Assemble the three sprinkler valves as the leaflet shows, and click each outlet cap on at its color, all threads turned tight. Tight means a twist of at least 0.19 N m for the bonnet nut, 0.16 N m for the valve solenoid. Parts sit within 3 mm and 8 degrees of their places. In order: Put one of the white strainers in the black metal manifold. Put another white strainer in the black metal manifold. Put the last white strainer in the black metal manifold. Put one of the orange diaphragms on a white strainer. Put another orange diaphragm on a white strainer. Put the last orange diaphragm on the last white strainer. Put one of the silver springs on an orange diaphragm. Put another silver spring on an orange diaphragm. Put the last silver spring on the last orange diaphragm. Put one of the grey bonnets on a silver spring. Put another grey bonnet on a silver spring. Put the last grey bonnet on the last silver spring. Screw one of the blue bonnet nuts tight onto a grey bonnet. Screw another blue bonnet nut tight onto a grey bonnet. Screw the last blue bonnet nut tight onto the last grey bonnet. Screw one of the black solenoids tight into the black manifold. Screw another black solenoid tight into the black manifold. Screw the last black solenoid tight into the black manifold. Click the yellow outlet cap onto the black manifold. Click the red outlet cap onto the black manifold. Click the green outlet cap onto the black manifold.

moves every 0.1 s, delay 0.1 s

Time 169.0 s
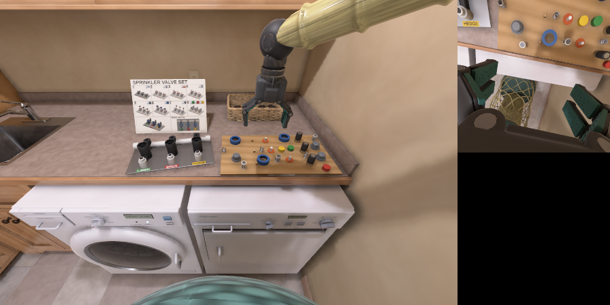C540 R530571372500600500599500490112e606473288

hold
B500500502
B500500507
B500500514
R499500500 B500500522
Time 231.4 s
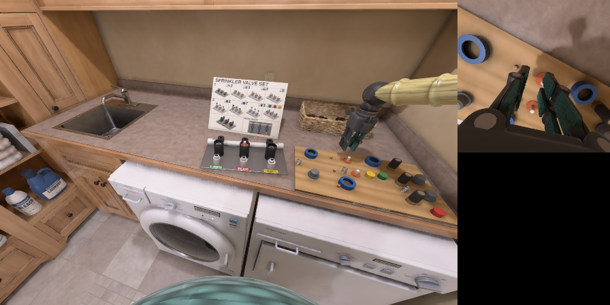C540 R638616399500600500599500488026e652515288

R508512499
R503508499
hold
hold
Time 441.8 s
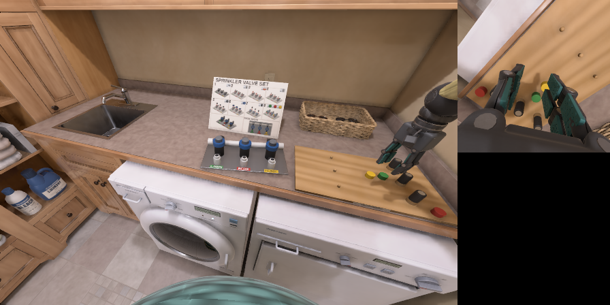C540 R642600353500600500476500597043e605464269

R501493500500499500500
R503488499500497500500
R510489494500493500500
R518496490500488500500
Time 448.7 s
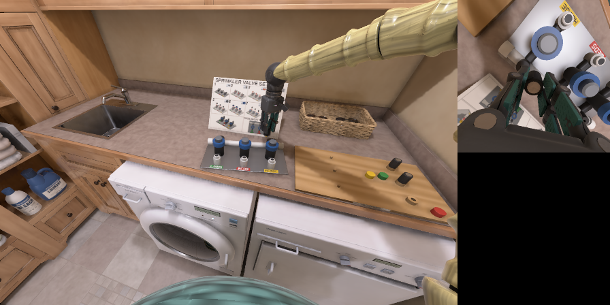C540 R541603421500600499407499464027e594500325

R461503507501497500500
R468504506
R476505505500499501500
R485505503
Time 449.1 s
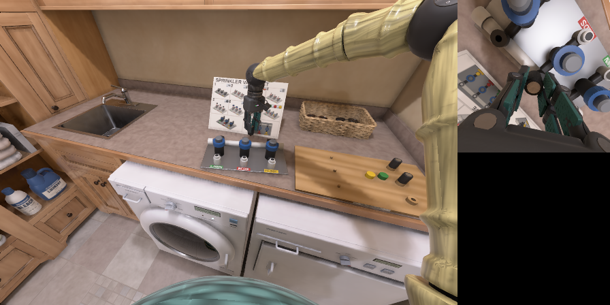C540 R526605424500600500408500461027e586501330

R492504501500499500500
hold
R499500500
hold
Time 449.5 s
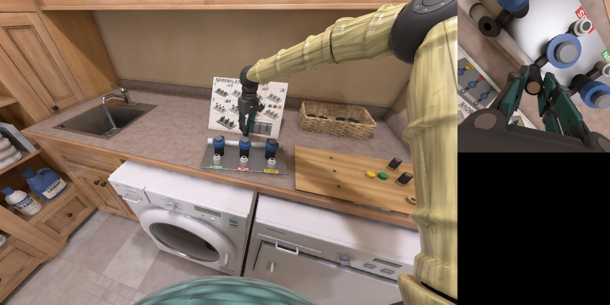C540 R522607424500600500409500460027e582503332

hold
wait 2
R500500499
R501500499
hold
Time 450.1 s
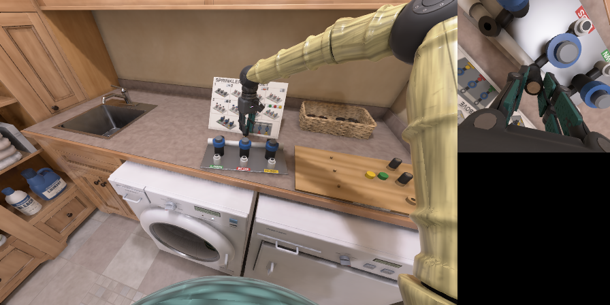C540 R522607424500600500409500460027e582503332

hold
hold
R499503500
R499508501
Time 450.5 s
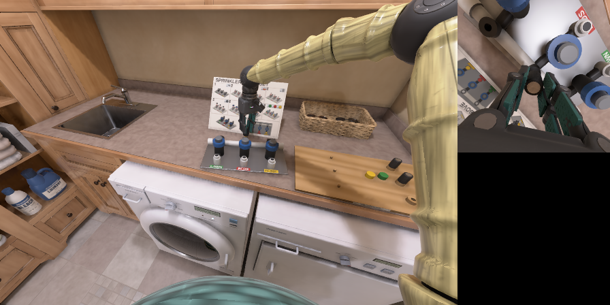C540 R522607424500600500408500460027e583503332

R499512501
R499512500
R500508500
R500504500
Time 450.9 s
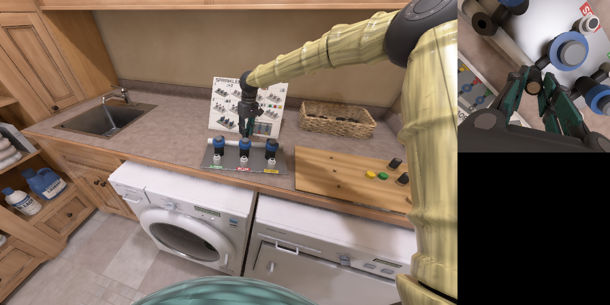C540 R522612425500600499409500460027e582505333

R500502500
hold
hold
R500502500500511500500
R500502500500524500500
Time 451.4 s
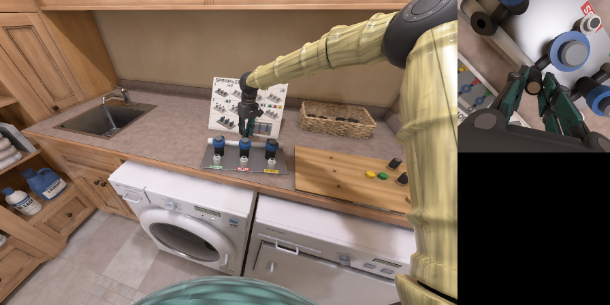C540 R522612425500600500406500465027e581505333

R500502500500538500500
R500502500500548500500
R500502500500553500500
R499502500499554499500
